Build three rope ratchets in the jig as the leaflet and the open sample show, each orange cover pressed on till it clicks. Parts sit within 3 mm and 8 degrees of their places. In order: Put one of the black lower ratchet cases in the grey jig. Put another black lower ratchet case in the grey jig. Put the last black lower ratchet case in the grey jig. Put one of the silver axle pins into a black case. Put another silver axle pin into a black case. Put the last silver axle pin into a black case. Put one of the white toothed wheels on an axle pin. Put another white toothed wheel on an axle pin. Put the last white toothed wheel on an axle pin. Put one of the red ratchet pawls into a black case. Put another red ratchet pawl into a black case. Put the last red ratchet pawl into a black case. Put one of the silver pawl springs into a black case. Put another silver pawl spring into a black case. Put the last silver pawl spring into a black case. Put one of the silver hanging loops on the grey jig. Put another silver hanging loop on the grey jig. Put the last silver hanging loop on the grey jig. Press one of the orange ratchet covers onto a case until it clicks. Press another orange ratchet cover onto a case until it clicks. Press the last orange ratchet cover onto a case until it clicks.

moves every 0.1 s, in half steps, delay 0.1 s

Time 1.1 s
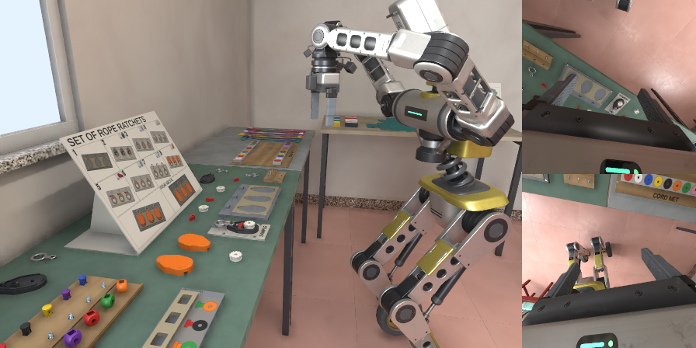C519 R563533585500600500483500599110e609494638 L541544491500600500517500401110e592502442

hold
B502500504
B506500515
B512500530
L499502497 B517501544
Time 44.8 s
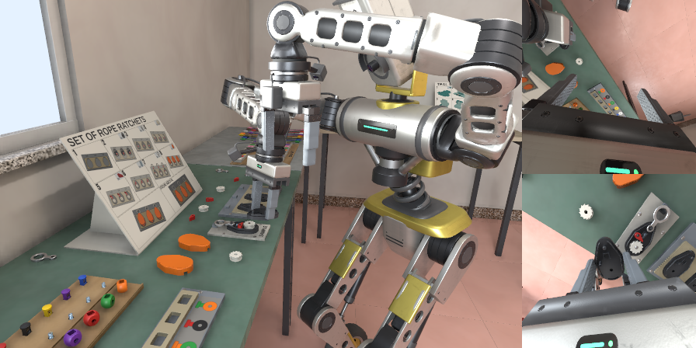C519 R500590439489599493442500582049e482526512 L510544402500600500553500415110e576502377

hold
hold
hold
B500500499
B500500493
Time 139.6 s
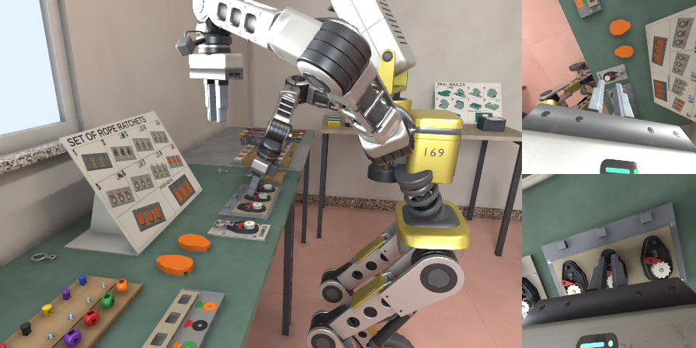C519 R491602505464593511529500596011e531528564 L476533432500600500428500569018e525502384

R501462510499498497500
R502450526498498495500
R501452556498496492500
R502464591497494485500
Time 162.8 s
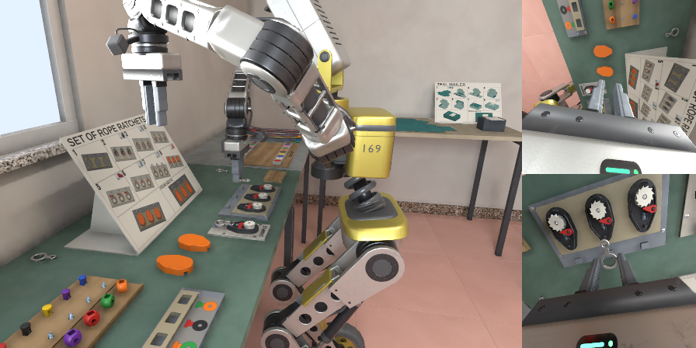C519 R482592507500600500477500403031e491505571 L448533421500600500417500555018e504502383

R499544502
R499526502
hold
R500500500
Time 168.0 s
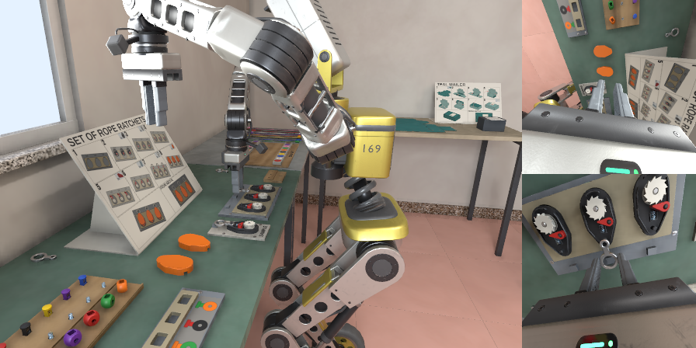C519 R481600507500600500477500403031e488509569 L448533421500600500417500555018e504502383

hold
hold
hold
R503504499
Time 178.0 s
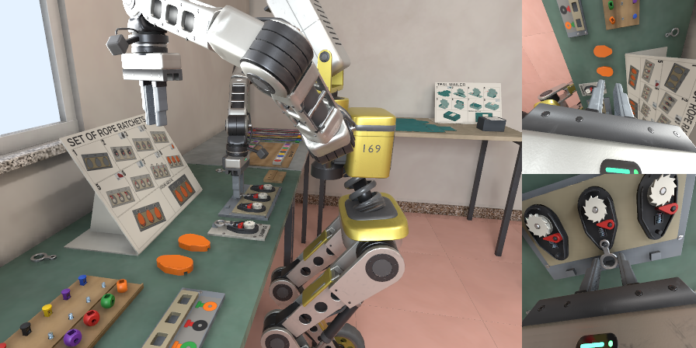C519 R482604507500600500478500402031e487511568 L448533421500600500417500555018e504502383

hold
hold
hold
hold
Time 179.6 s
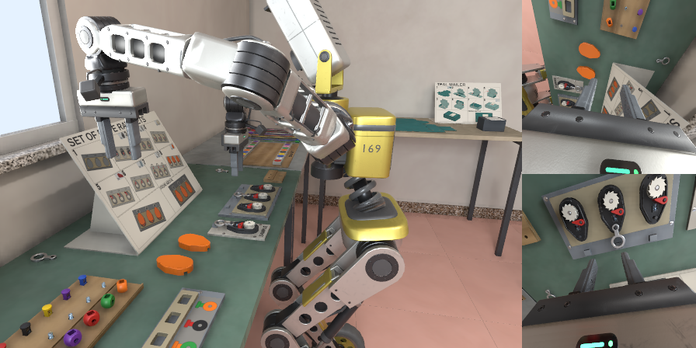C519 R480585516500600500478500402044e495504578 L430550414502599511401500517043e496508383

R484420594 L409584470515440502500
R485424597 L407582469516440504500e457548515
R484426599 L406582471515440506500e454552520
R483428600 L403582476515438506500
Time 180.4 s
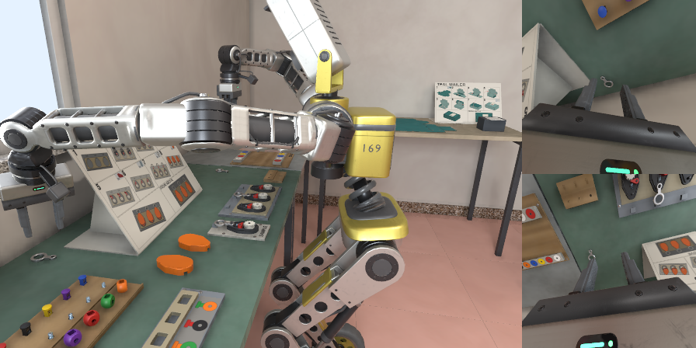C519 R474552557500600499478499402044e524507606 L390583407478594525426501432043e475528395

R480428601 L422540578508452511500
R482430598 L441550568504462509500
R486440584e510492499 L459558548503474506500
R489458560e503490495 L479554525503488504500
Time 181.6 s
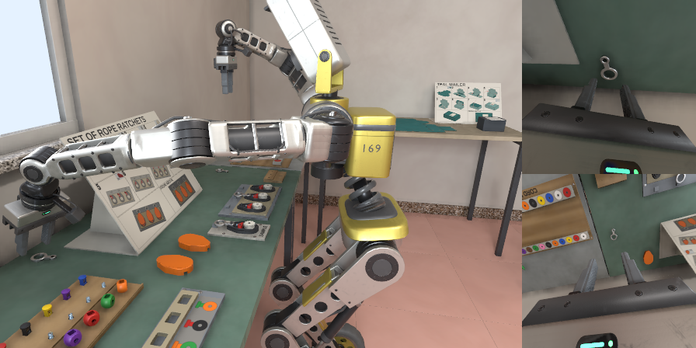C519 R469533584500600500478500402044e530507609 L373601423463591519455500411043e465540411

hold
hold
hold
hold
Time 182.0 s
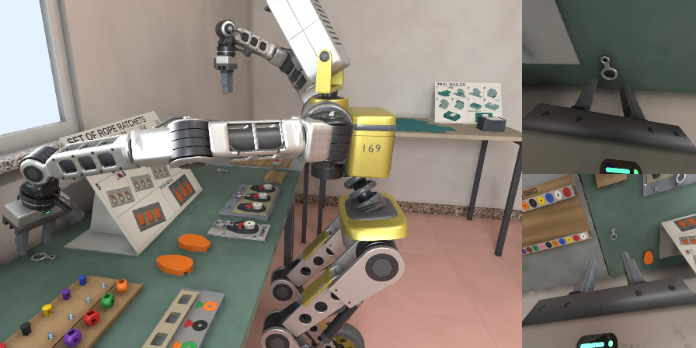C519 R469533584500600500478500402044e530507609 L374601423463591519455500411043e465540411

hold
hold
hold
hold
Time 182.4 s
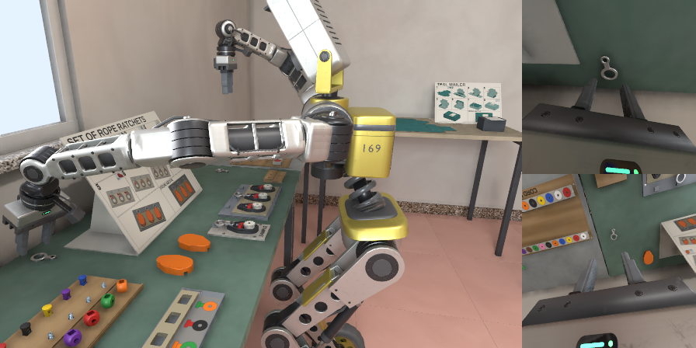C519 R469533584500600500478500402044e530507609 L374601423463591519455500411043e465540411

hold
hold
hold
hold
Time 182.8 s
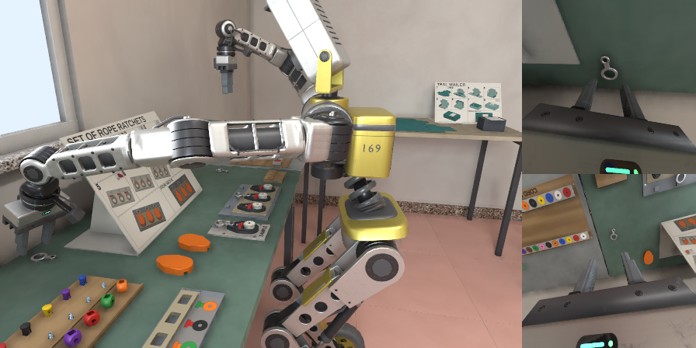C519 R469533584500600500478500402044e530507609 L374601423463591519455500411043e465540411

hold
hold
hold
hold
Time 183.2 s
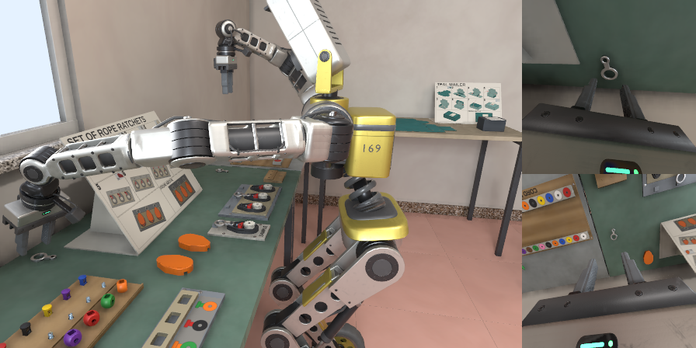C519 R469533584500600500478500402044e530507609 L374601423463591519455500411043e465540411

hold
hold
L501506503
L500514504
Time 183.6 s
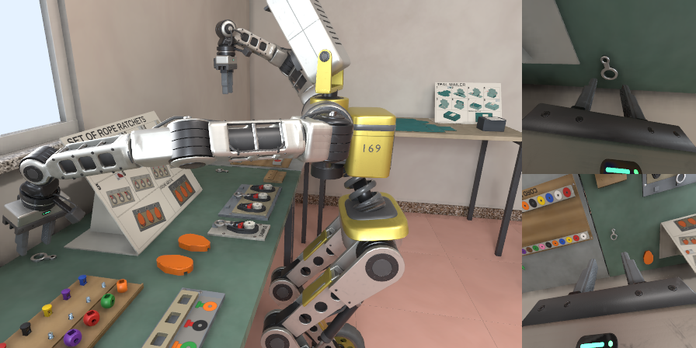C519 R469533584500600500478500402044e530507609 L373601423463591519455500411043e465540411

L500518504
L500518504
L501516503
L500512500
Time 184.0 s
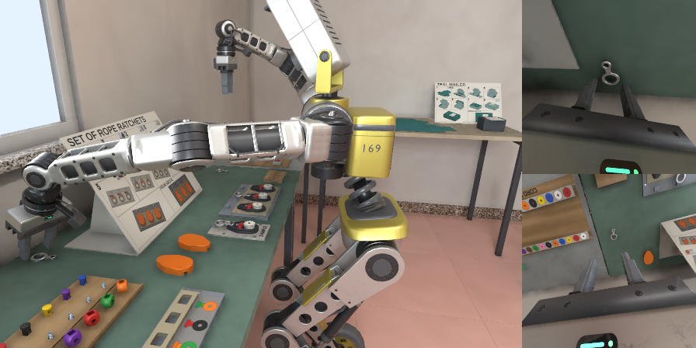C519 R469533584500600500478500402044e530507609 L374604424463591519455500411043e465542412

L500510500
L500508500
hold
hold
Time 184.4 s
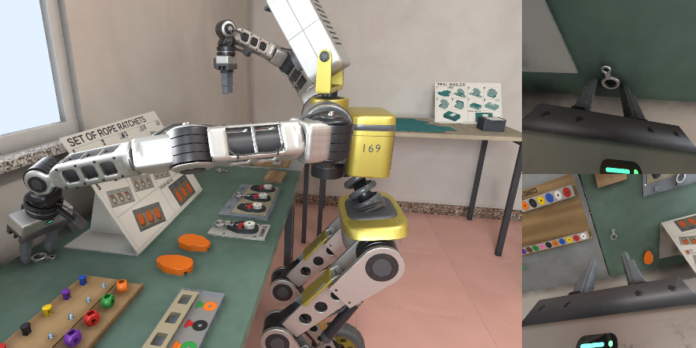C519 R469533584500600500478500402044e530507609 L374606424463591519455500411043e465543412

hold
hold
hold
hold
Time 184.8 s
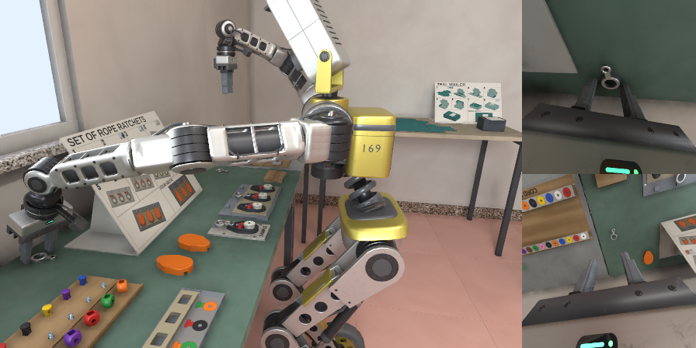C519 R469533584500600500478500402044e530507609 L374606424463591519455500411043e465543412

hold
hold
hold
hold
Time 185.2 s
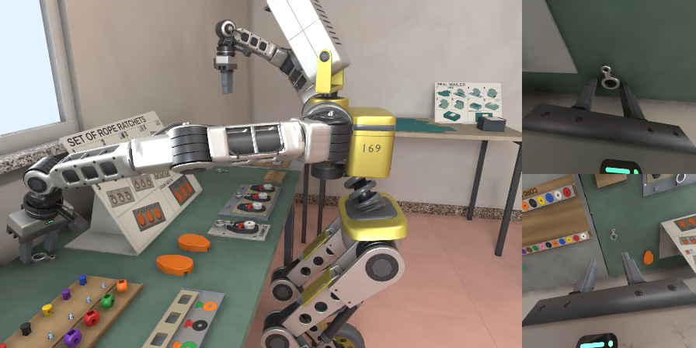C519 R469533584500600500478500402044e530507609 L374606424463591519455500411043e465543412

hold
hold
hold
hold
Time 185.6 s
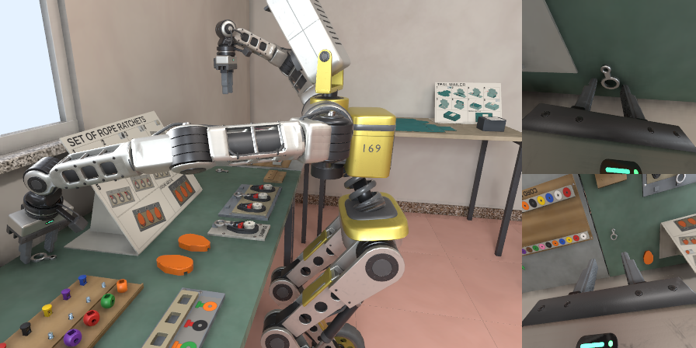C519 R469533584500600500478500402044e530507609 L374606424463591519455500411043e465543412

hold
hold
hold
hold
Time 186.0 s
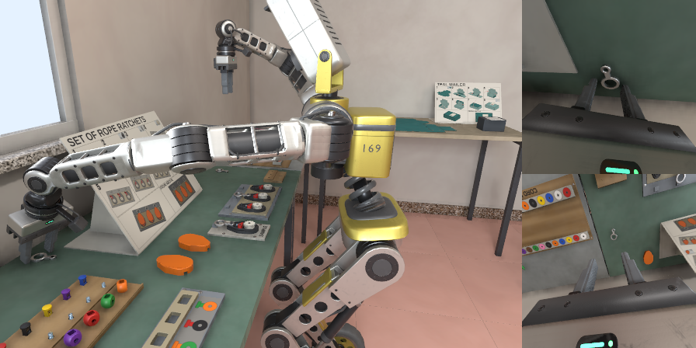C519 R469533584500600500478500402044e530507609 L374606424463591519455500411043e465543412

L500500500500500500460
L500500500500500500460
L500500500500500500469
hold
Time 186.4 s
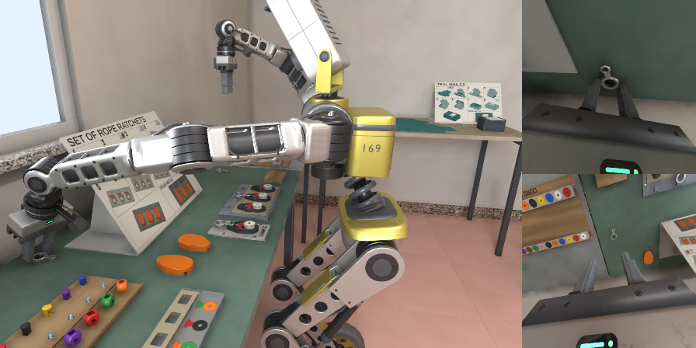C519 R469533584500600500478500402044e530507609 L374606424463591519455500411031e465543412

L500494500
L500482500
L501464498
L502444497
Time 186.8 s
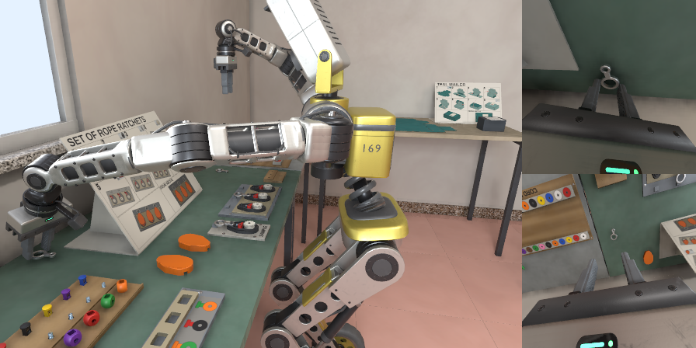C519 R469533584500600500478500402044e530507609 L374604424463591519455500411031e465542412

L508436482
L521442454
R500500500 L540460437
L561484447
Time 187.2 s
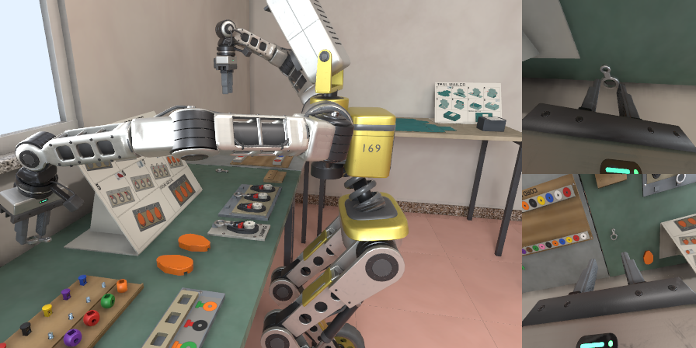C519 R469533584500600500478500402044e530507609 L377592417462591519455500411031e468535406

L575504464
L570530477
L556554485
L533560493
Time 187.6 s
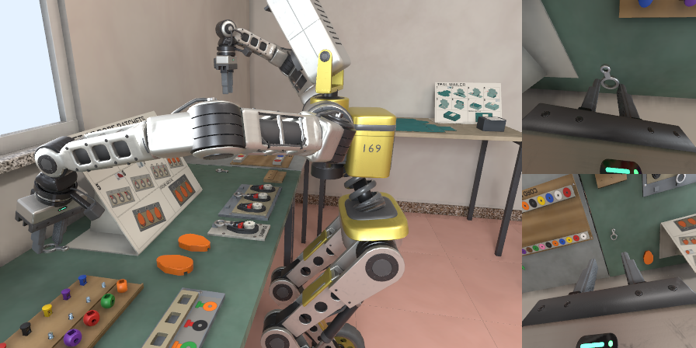C519 R469533584500600500478500402044e530507609 L391595410462591519455500410031e480529388

L513546498
L503526499
L500510500
hold
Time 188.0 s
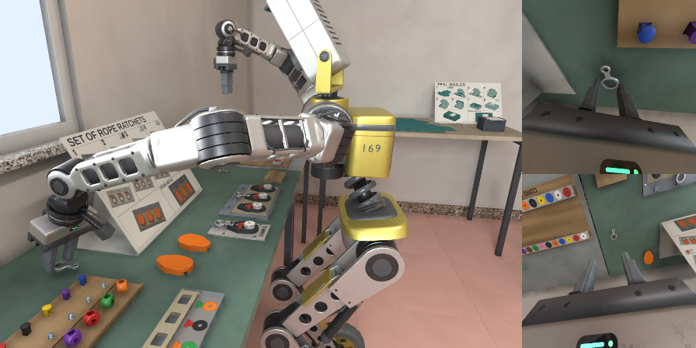C519 R469533584500600500478500402044e530507609 L394603409463591519455500411031e482532385

hold
hold
hold
L500500500
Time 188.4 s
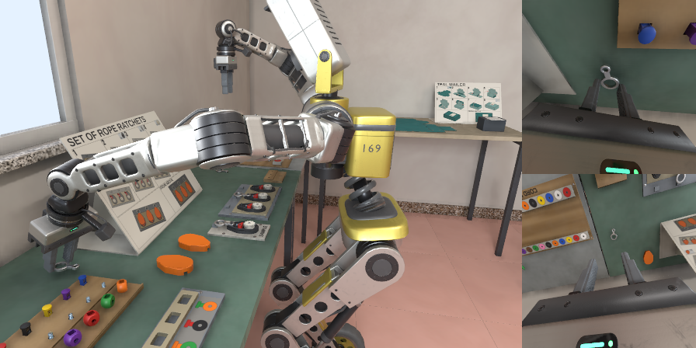C519 R469533584500600500478500402044e530507609 L394603409463591519455500411031e482532385

L500508500
L500518500
L500518500
L500512500
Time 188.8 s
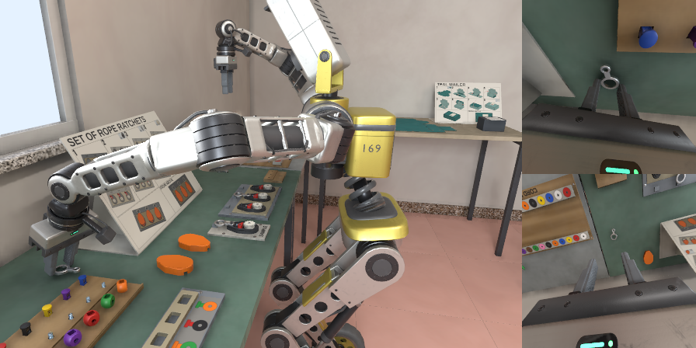C519 R469533584500600500478500402044e530507609 L394605409463591519455500411031e482533385

hold
hold
hold
hold
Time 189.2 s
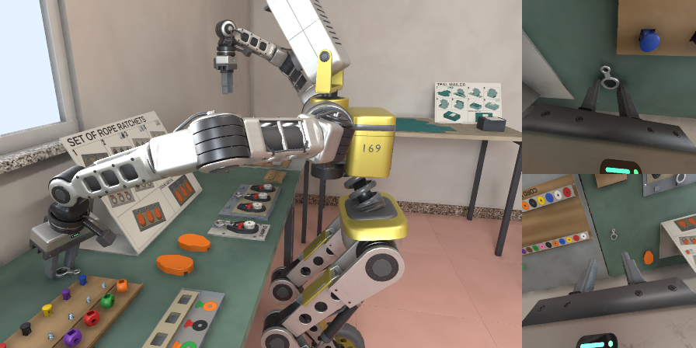C519 R469533584500600500478500402044e530507609 L394606409463591519455500411031e482534386

hold
hold
hold
hold
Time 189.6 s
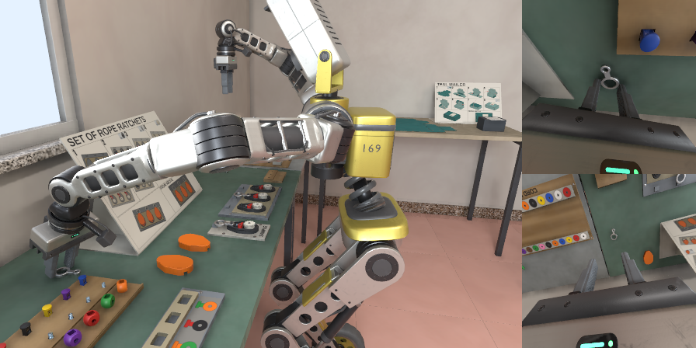C519 R469533584500600500478500402044e530507609 L394606409463591519455500411031e482534386

hold
hold
hold
hold
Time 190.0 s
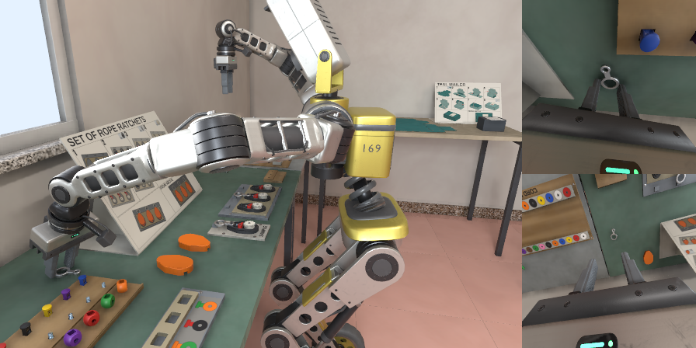C519 R469533584500600500478500402044e530507609 L394606409463591519455500411031e482534386

hold
hold
hold
hold
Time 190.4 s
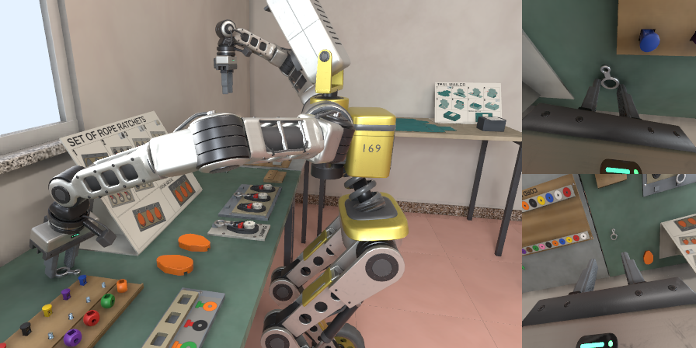C519 R469533584500600500478500402044e530507609 L394606409463591519455500411031e482534386

hold
hold
hold
hold
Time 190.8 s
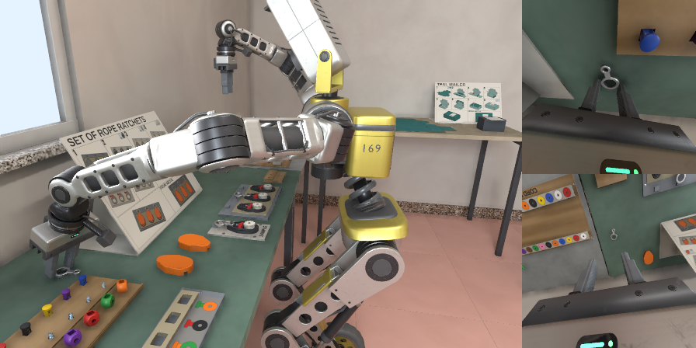C519 R469533584500600500478500402044e530507609 L394606409463591519455500411031e482534386

L500500500500500500512
hold
hold
hold
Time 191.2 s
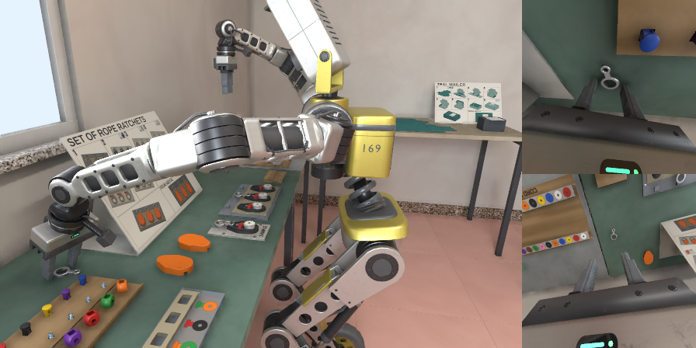C519 R469533584500600500478500402044e530507609 L394606409463591519455500411043e482534386

L500492500
L500478500
L501460503501510498500
L501444503497524496500
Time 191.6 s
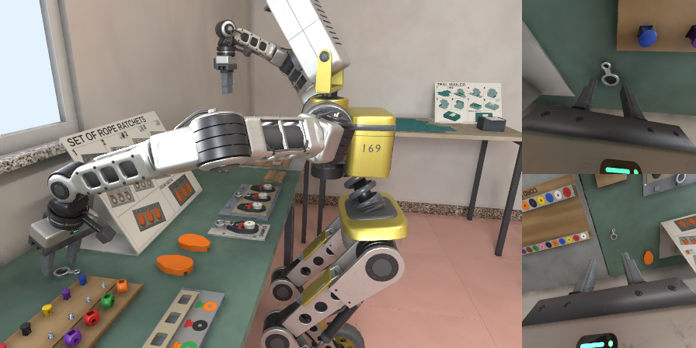C519 R469533584500600500478500402044e530507609 L394603409463591519455500411043e482533385

L501444503493546492500
L504456505490574490500
L507474504486592488500
L506486501484598489500
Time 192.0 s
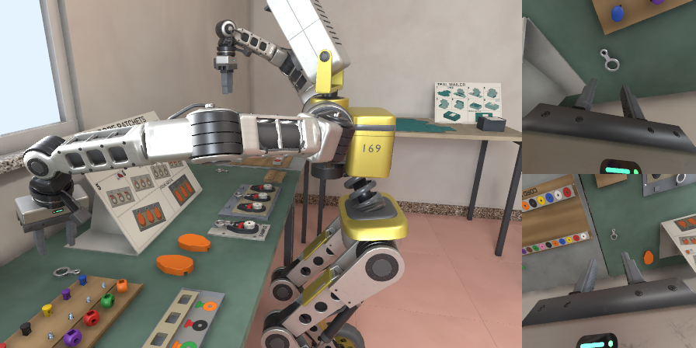C519 R469533584500600500478500402044e530507609 L394593410478594527423500437043e479532389

L506494501482598492500
L505500498481598496500
L503502495479596500500
L501504494480594503500
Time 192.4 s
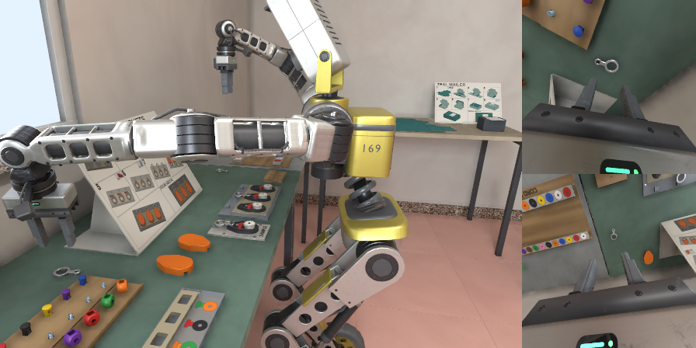C519 R469533584500600500478500402044e530507609 L396592410501598521400500503043e468536406

L501506494483592506500
L498508492483588509500
L495514493485582510500
L495524497489578512500
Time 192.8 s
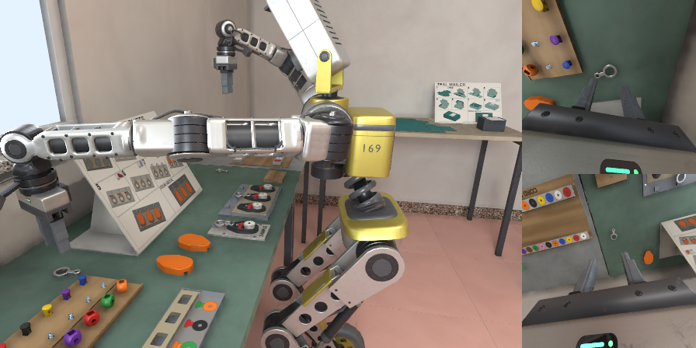C519 R469533584500600500478500402044e530507609 L395594409504600504428500569043e465537413

L497534498492562510500
L497538496496536507500
L498532499498514503500
L499516502
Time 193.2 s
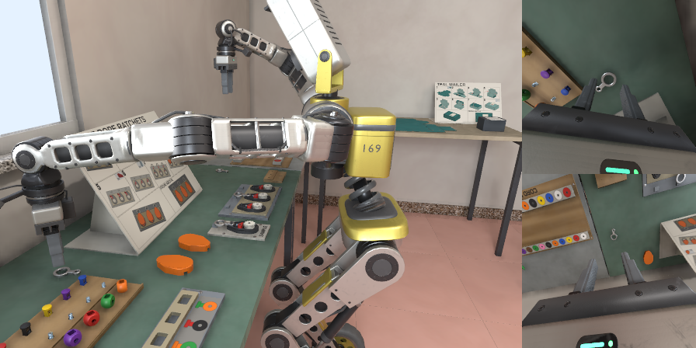C519 R469533584500600500478500402044e530507609 L395600408500600500452500588043e467537408

hold
hold
hold
hold
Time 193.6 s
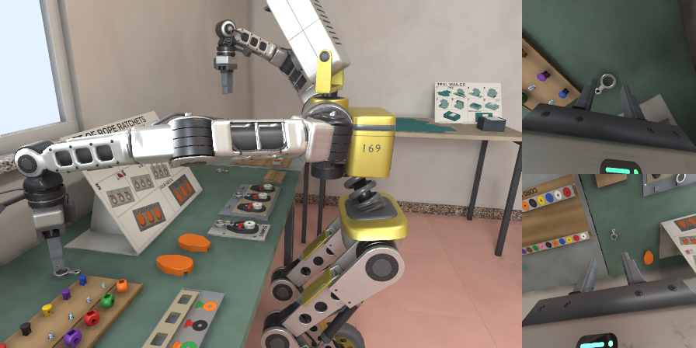C519 R469533584500600500478500402044e530507609 L395601408500600499452500588043e467538408

hold
hold
hold
hold
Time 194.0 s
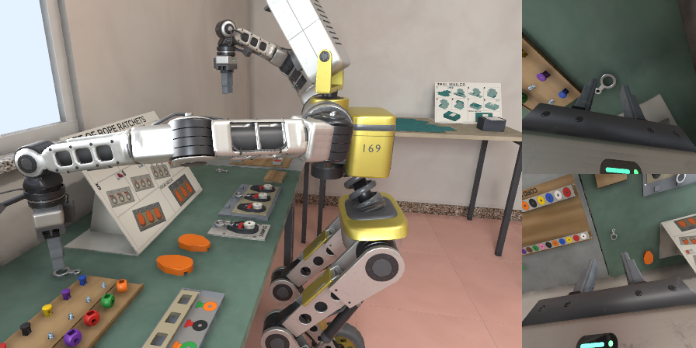C519 R469533584500600500478500402044e530507609 L395601408500600499452500588043e467538408

hold
hold
hold
hold
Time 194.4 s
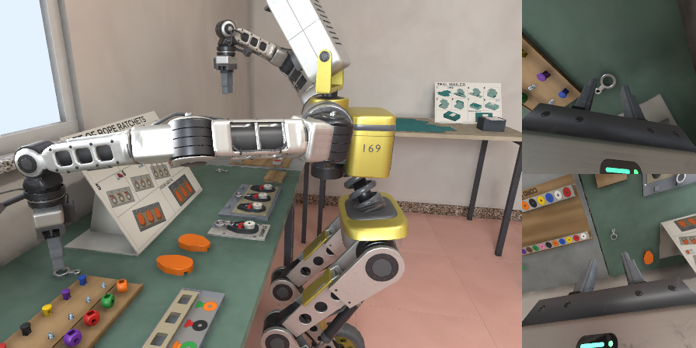C519 R469533584500600500478500402044e530507609 L395601408500600499452500588043e467538408

hold
hold
hold
hold
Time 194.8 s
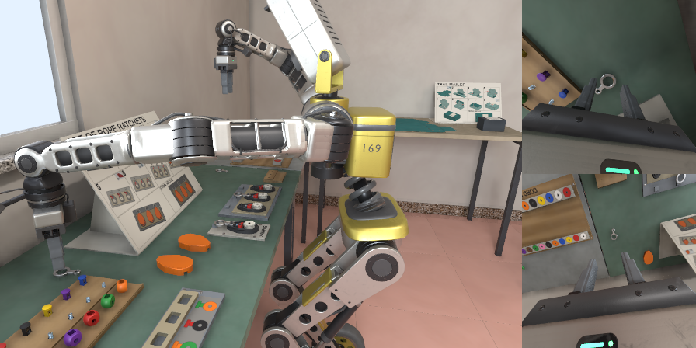C519 R469533584500600500478500402044e530507609 L395601408500600499452500588043e467538408

hold
hold
hold
hold
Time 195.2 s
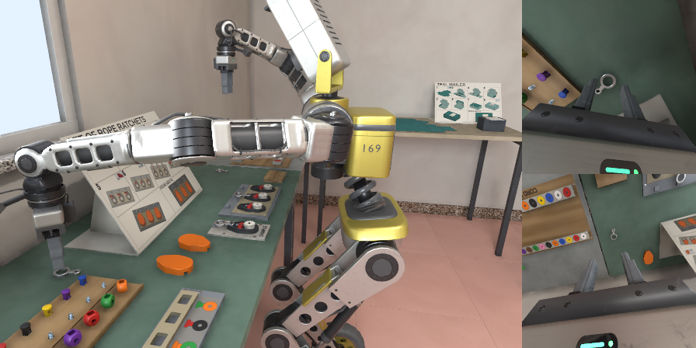C519 R469533584500600500478500402044e530507609 L395601408500600499452500588043e467538408

hold
L501516498500502500500
L503528499
L503528499
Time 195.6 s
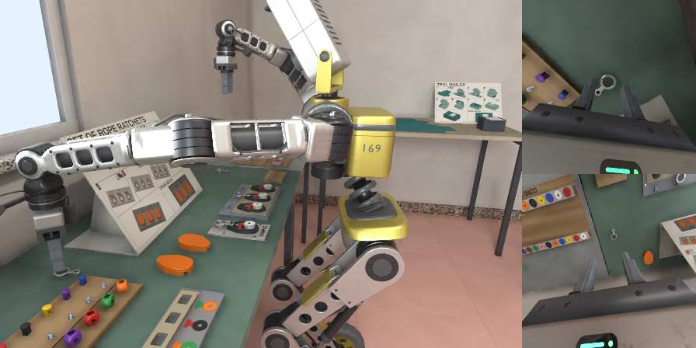C519 R469533584500600500478500402044e530507609 L395604408500600499453500588043e467539408

L501518498
L498512499
L500508500
hold
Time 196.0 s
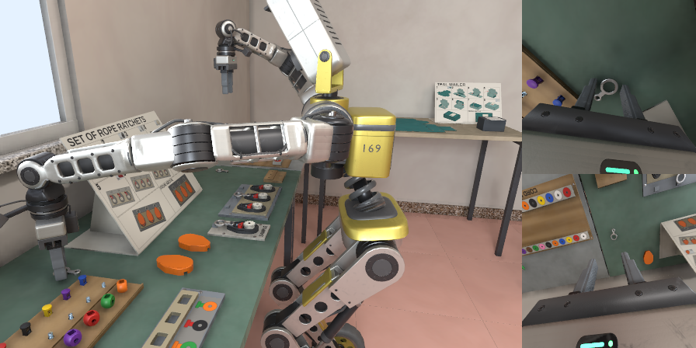C519 R469533584500600500478500402044e530507609 L395607408500600499453500588043e467541408

hold
L500500500
hold
hold
